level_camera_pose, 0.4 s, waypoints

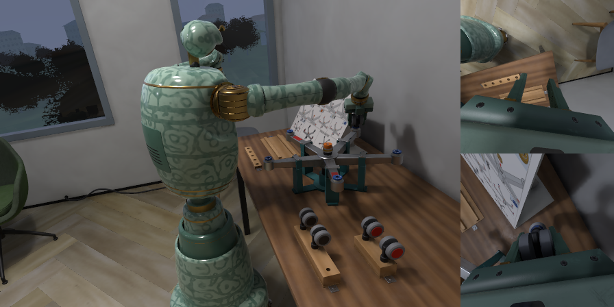R 502 533 1347, 6 94 34, 99 0 -17, 47. L -113 435 1758, 1 100 0, 33 -1 94, 42. Base. Camera 737, -5 41 91, 99 13 0
R625633587506594534599500483047 L472609690501600500533499594042 B500500500

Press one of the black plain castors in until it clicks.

R626632587506594534599500483036 L472609689
